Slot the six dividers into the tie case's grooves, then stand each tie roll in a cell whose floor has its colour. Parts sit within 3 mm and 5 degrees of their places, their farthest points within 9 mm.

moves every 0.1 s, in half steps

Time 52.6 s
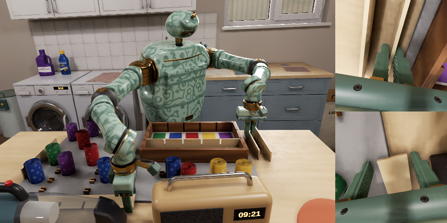C521 R471623384501599514499514401059e445561450 L583618469500600499400500507021e614561542

R527504518 L501502504500500500500
hold
hold
L501502504
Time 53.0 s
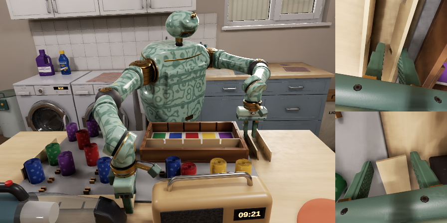C521 R471622384501599516499516401058e449561449 L583618469500600499400500507021e614561542

hold
hold
hold
R524502521500488500475 L500502503500500500479
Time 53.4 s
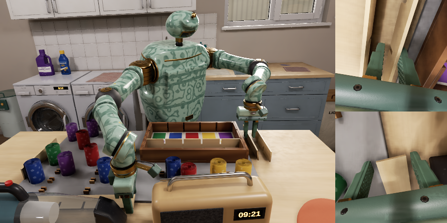C521 R471622384501599516499516401058e449561449 L583618469500600499400500507020e614561542

R524500521
hold
R526498522 L500500506
R524488524497492500500 L500486514
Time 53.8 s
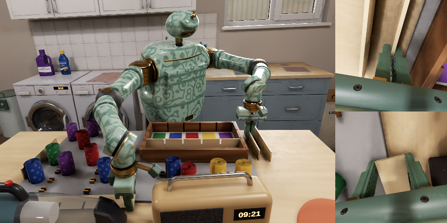C521 R472622383500599516500516401043e450561449 L583618469500600500400500507004e614561542

R521476524497494500500 L499472527
R520470525499496499500 L494478552499500499500
R521468524 L488492575500500497500
R523470522500494500500 L487502585
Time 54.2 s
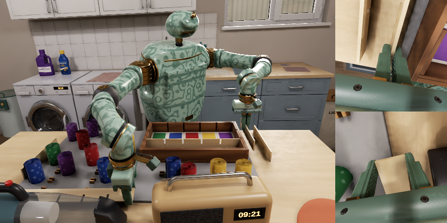C521 R471616384501599515497515401043e447558449 L581614481501600499400501507004e620557548

R521474524 L485504581500500497500
R521484524 L477504555500500494500
L469506534501500490500
R520500520500492500500 L473510516
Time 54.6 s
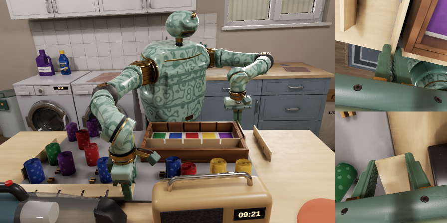C521 R471613384501599515496516401043e447557449 L575615491506600499400506507004e624555552

L486514506501500496500
L496510504
hold
hold
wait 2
